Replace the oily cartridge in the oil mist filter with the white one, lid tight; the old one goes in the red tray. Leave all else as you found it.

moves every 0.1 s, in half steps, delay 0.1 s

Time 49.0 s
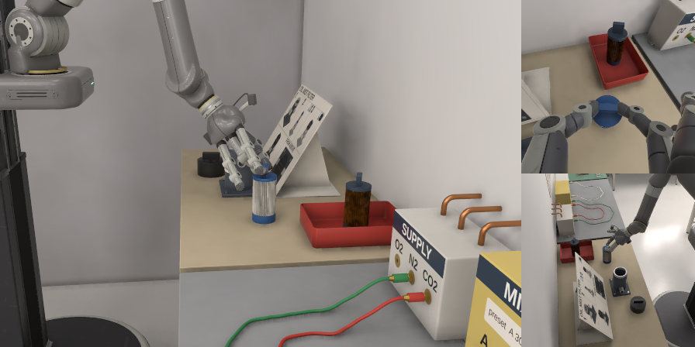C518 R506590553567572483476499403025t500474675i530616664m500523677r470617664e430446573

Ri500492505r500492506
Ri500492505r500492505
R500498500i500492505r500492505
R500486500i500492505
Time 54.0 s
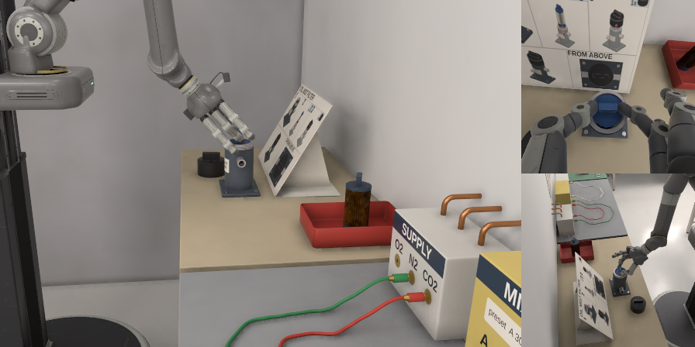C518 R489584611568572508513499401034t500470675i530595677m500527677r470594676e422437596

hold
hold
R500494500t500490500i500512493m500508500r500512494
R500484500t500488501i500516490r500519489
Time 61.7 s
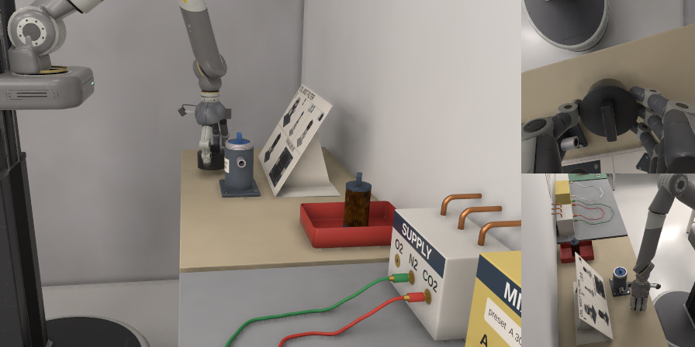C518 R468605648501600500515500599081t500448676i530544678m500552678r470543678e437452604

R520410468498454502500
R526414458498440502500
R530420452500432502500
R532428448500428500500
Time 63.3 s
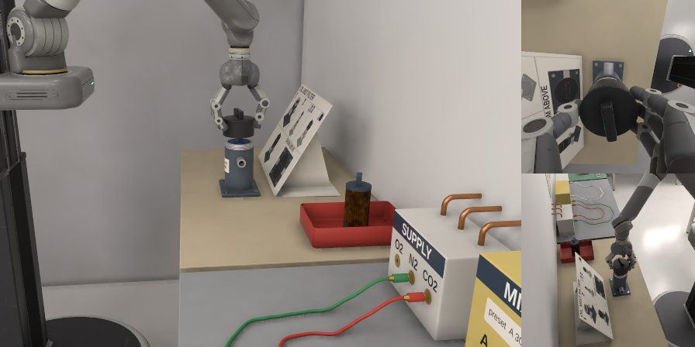C518 R490575611499600500401499488081t500448676i530544678m500552678r470543678e427448561

hold
hold
hold
hold
R500506502
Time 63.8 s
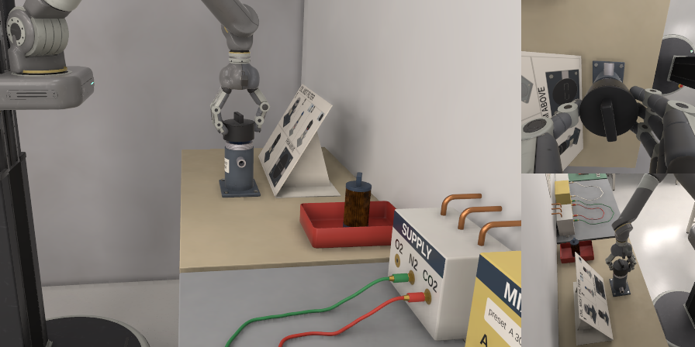C518 R490577611500600500401500488081t500448676i530544678m500552678r470543678e428449561

R502512502
R502514500500506500500
R500512500500512500500
R498510500500522500500
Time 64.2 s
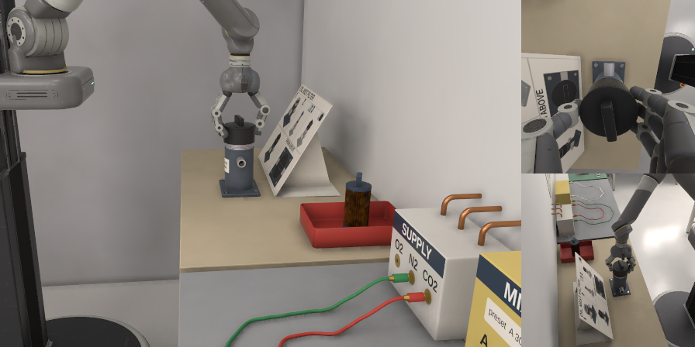C518 R491580611500600500400500491081t500448676i530543678m500552678r470543678e430451561

R498508500500532500500
R498506502500536500500
R498502502500536500500i500485498r500487498
R498504502500536498500
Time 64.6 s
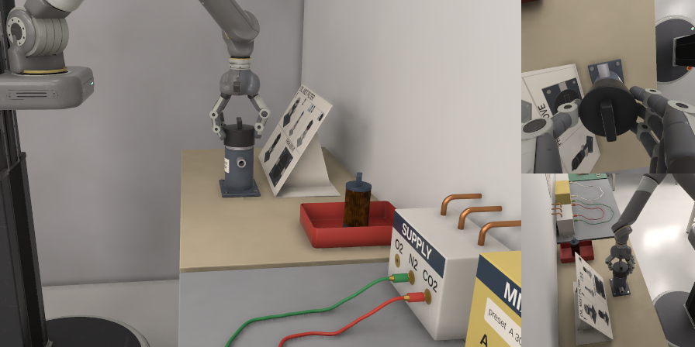C518 R491581611500600500401500515081t500448676i530543678m500552678r470542678e430450563

R498504502500538498500
R498502502500548500500
R498502502498560500500
R498504502498580500500
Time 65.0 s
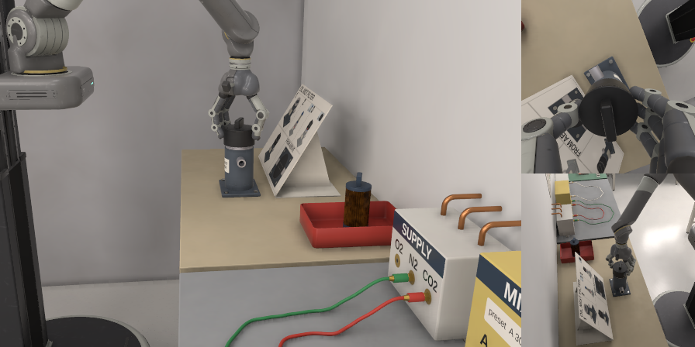C518 R491581611500600500415500553081t500448676i530543678m500552678r470542678e430448567

R498502502500598498500
R498502502500604498500e496486526
R498502502500606500500
R498502502498606500500
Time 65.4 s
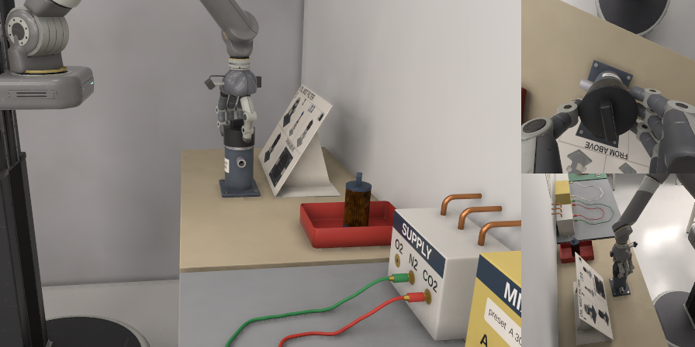C518 R490581611500600501477499597081t500448676i530543678m500552678r470542678e428445572

R498502502498606500500
R498502502500606500500
R498502502500606500500
R500502502498606500500
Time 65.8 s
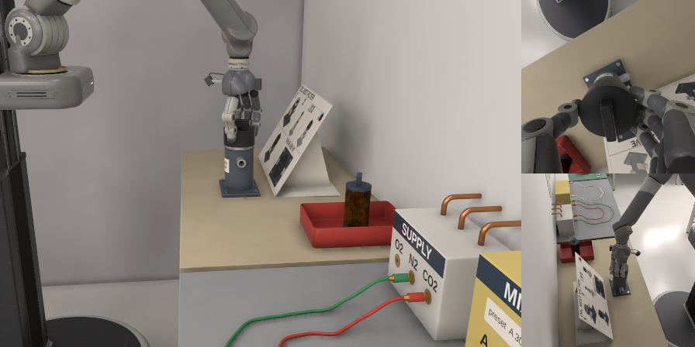C518 R490581611500600501555499583081t500448676i530543678m500552678r470542678e427442580

R500502502498604502500
R500502502500604500500
R500502502500606500500
R500502502500606502500
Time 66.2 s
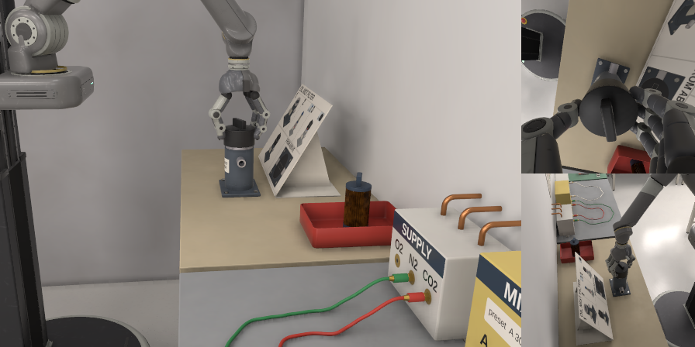C518 R490581611501600500596499527081t500448676i530543678m500552678r470542678e426440586

R500502502500604502500e498498530
R500502502500604500500
R500502500500606500500
R500502500500606502500
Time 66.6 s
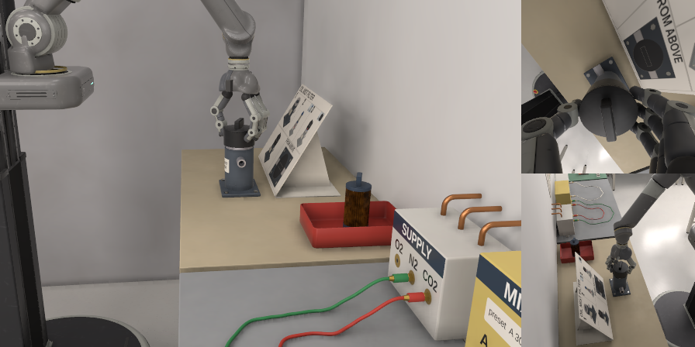C518 R490581611501600500580499439081t500448676i530543678m500552678r470542677e425439596

R500500500500604502500
R500500500500604500500
R500500500500604500500
R500500500502606500500e498502528
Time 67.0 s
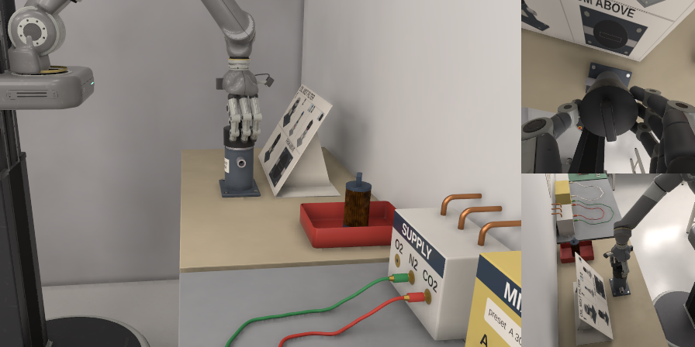C518 R490581611500600499521499402081t500448676i530543678m500552678r470542678e424439603

R500500500502606500500
R498500500500604500500
R498500500500604500500
R498500500502606500500
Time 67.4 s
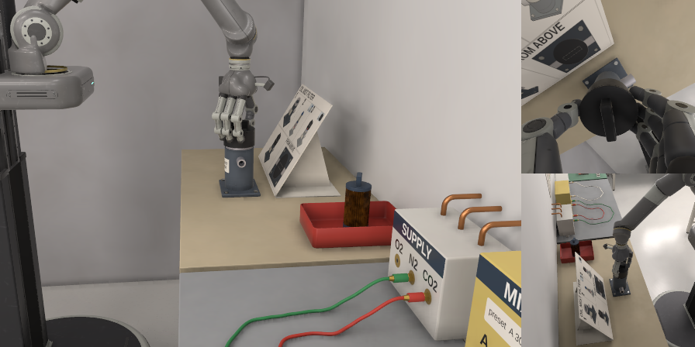C518 R490581611500600499443499418081t500448676i530543678m500552678r470542678e423440611

R498500500502606500500
R498500500500604498500e494508534
R498500500500598498500t500524497i500489499m500484499r500490499
R498500500500570500500t500508500i500496500m500494500r500497500
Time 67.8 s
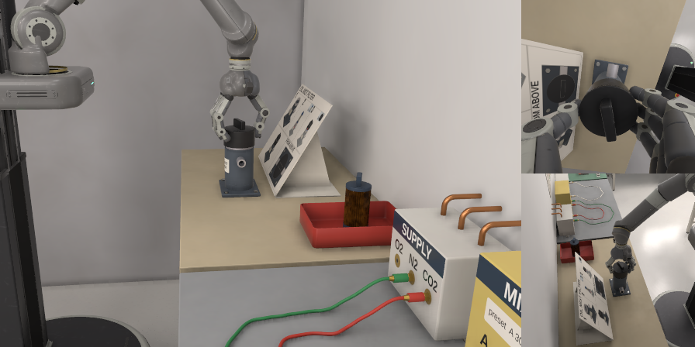C518 R491582611500600500401500485081t500448676i530543678m500552678r470542678e422442619

R498500500500536500500t500499500i500501500m500501500r500501500
R498500500500514498500t500498500i500502500m500502500r500502500e496502514
Rt500498500i500504500m500503500r500503500
Rt500497500i500504500m500504500r500504500
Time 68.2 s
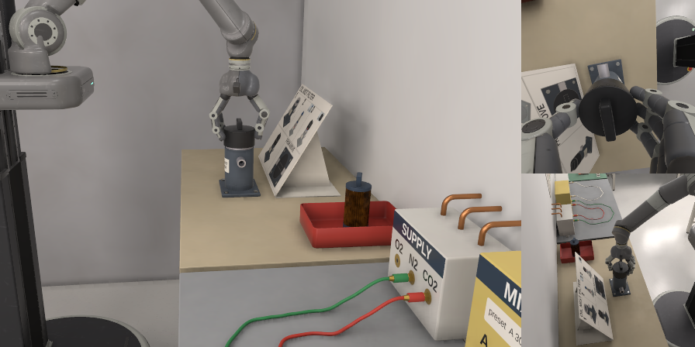C518 R490581611500600500401500511086t500445676i530545678m500554678r470544678e421443624

Rt500491500i500514500m500509500r500515500
Rt500490500m500505500
Rt500495500m500501500r500510500
R500500500500498500500t500501500m500499500
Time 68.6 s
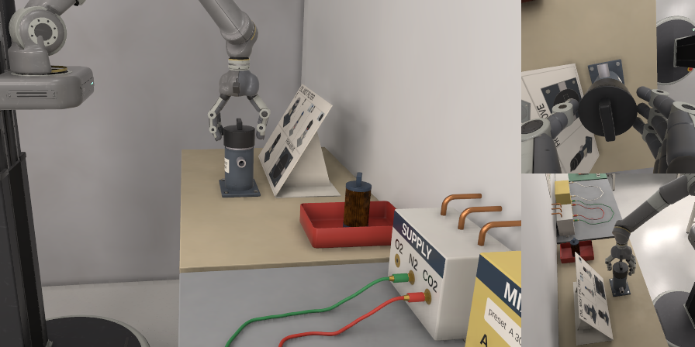C518 R490582611500600500401500511100t500437676i530557678m500560678r470557678e421443624

R500500500500480500500t500502500
R500500500500456500500
R500500500500430500500t500501500
R500500500500408500500
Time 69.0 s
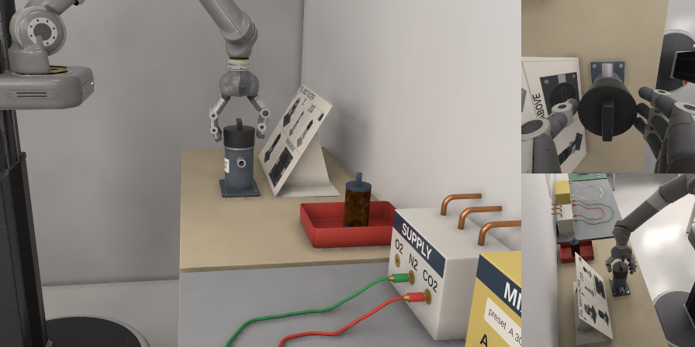C518 R490582611500600500401500487098t500438676i530559678m500560678r470559678e421442622

R500500500500396500500
R500500500500394500500
R500498500500396500500
R500498500500396500500
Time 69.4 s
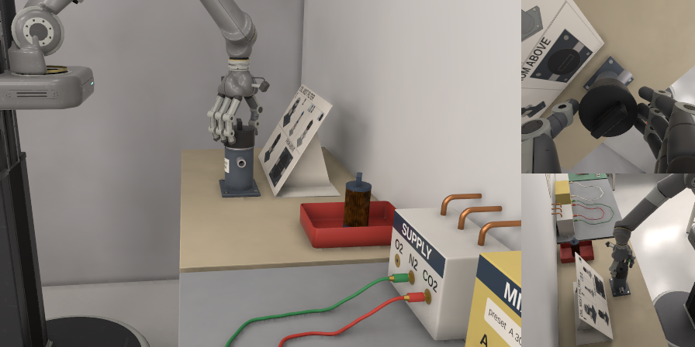C518 R490582611500600500448500415098t500438676i530559678m500560678r470559678e423440612

R500500500500396502500
R500500498500396502500e508498454
R500500500502396500500
R500500500502396500500
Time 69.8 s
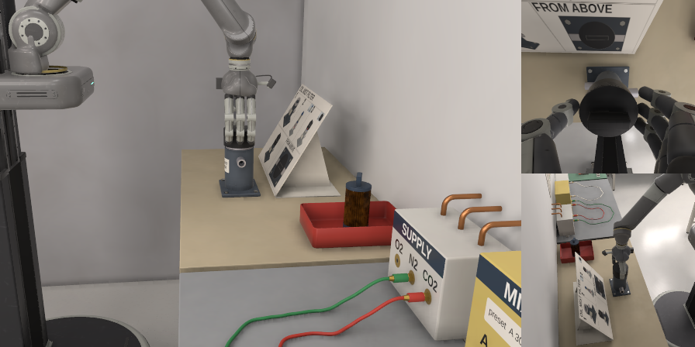C518 R490582611500600500527500404098t500438676i530559678m500560678r470559678e424439603

R500500500500396500500
R500500500500396500500
R500500500500396500500
R500500498500398500500
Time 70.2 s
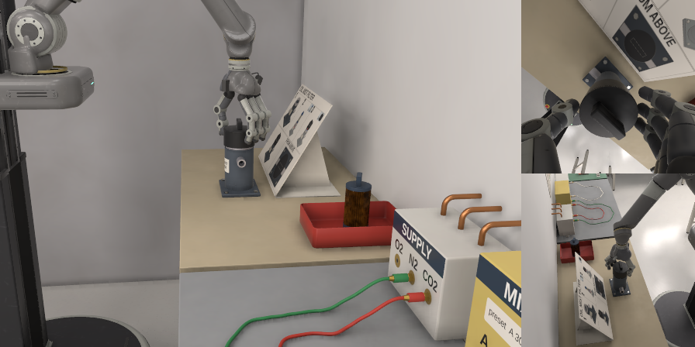C518 R490582611500600500583500444098t500438676i530559678m500560678r470559678e425439597

R498500500500396502500
R498500500500396502500
R500500500500396500500
R500500500500396500500
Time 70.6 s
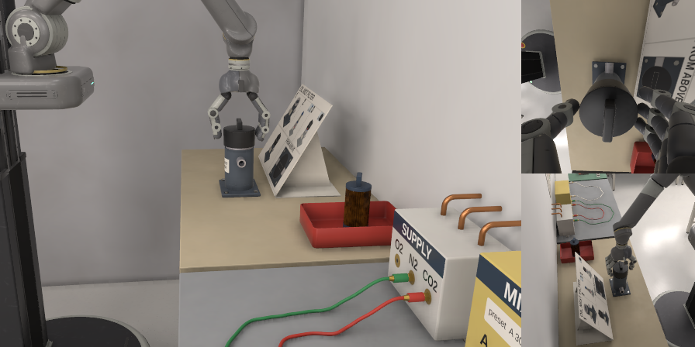C518 R490582611500600500598500522098t500438676i530559678m500560678r470559678e426440590

R500500500500396500500e506510458
R500500500500396500500
R500500498500396502500
R500500500500396502500
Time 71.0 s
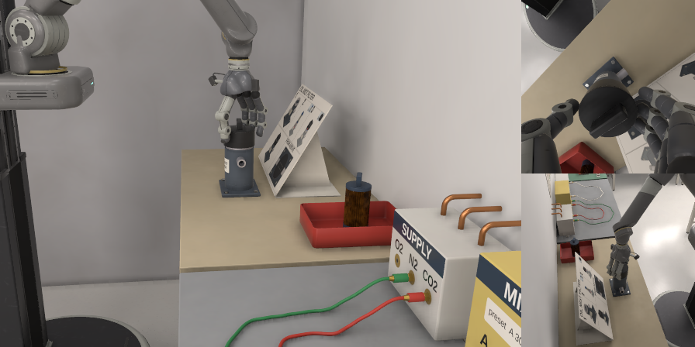C518 R490582611500600500542500591098t500438676i530559678m500560678r470559678e428443580

R500500500500396500500
R500500500500396500500
R500500500500396500500
R502500500500396500500
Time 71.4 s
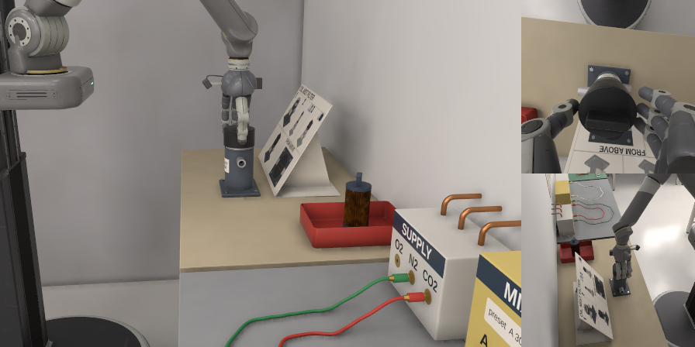C518 R490581611500600500473500596098t500438676i530559678m500560678r470559678e428445574

R500502500500396500500
R500500500500396500500
R500500500500398500500
R500500500500400500500i500499500m500499500r500499500e506520466
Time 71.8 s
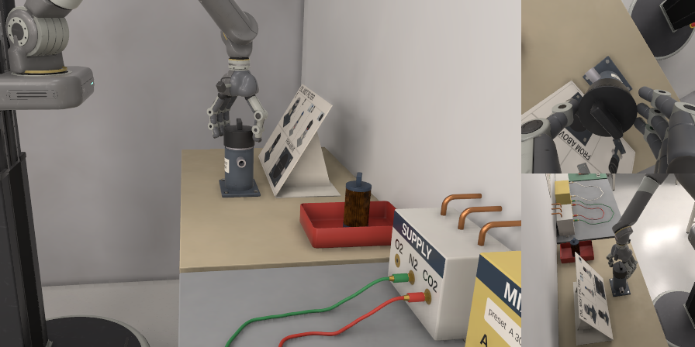C518 R490582611500600500412500547098t500438676i530559678m500560678r470559678e429448568

R500500500500422500500t500505500i500495500m500491500r500495500
R500500500500454500500m500495500
R500500502500480500500i500495500m500495500r500495500
R500500500500494500500i500495500m500495500r500495500
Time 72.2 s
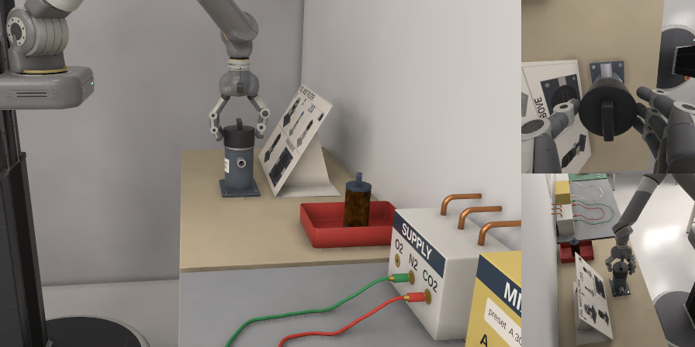C518 R490582611500600500400500498089t500442676i530554678m500554678r470554678e430451562

Rt500502500i500495500r500495500
Rt500503500m500501500
R500500500t500504500m500501500
R500500500500516500500t500506500i500497500m500496500r500497500
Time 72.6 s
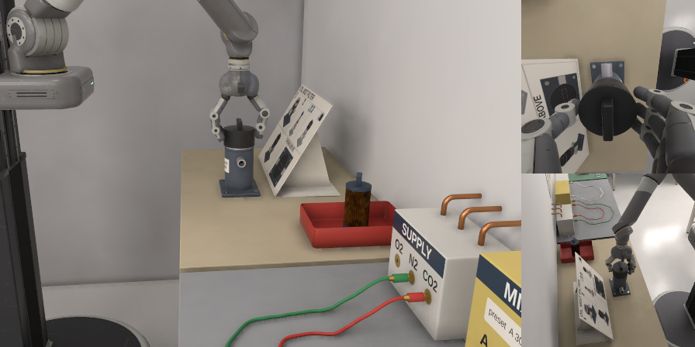C518 R490582611500600500400500497087t500443676i530550678m500554678r470550678e430451562

R500500500500542500500t500518498i500491499m500488499r500491499
R498500500500568500500t500529496i500486499m500483499r500486499
R498500500500588500500t500525496i500489499m500485499r500489499
R496500500500600500500t500522497m500484499
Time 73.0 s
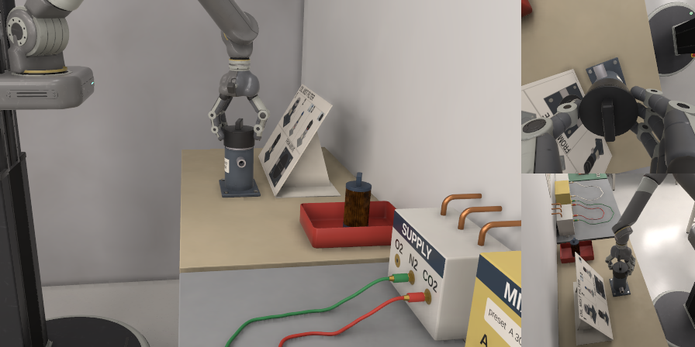C518 R491582611500600500406500535082t500448676i530545678m500553678r470543677e430449565

R496500500500604500500t500515499i500494500m500488500r500496500
R496500502500606500500t500510499i500497500m500490500r500499500
R498500502500606500500t500507500i500498500m500492500r500500501
R498500502500606500500t500506500i500499500m500493500r500501500
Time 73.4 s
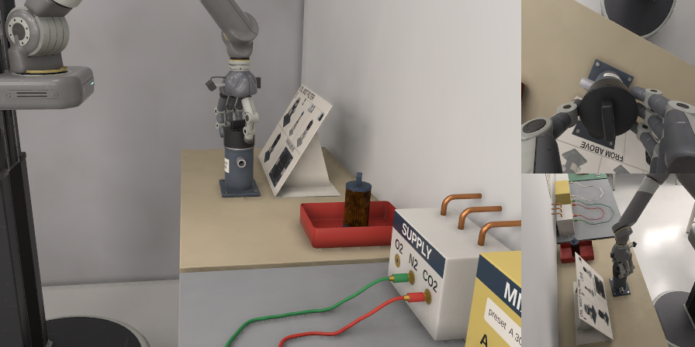C518 R491582611500600500470500595083t500447676i530545678m500553678r470544678e429445573

R498500502500604500500t500505500e496490528
R498500502500604500500t500504500i500501500m500494500r500501500
R498500502500604500500t500503500r500501500
R498500502500604500500
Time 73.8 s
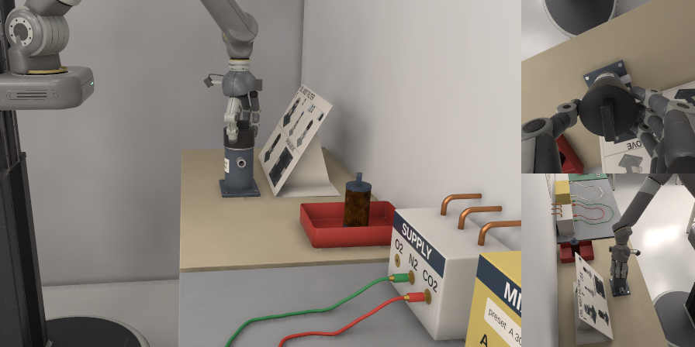C518 R490582611500600500539500592084t500446676i530546678m500553678r470544678e428443578

R498500502500604500500t500504500i500499500
R498500502500604500500t500506500i500498500m500493500r500499500
R498500502500606500500t500507500
R500500502500606500500
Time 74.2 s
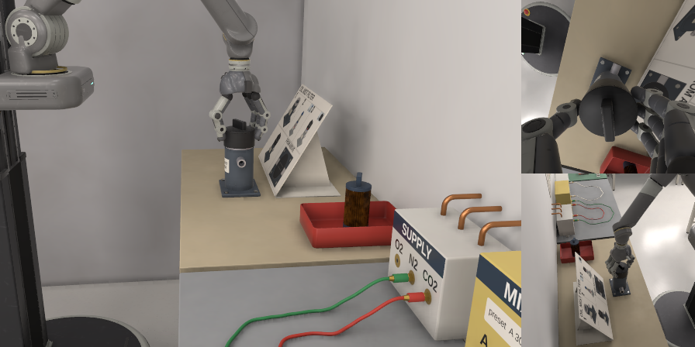C518 R490582611500600500597500525084t500446676i530545678m500553678r470545678e427441588

R500500502500604500500
R500500502500604500500t500505500
R500500502500604500500e496496530
R500500500500604500500t500504500i500499500
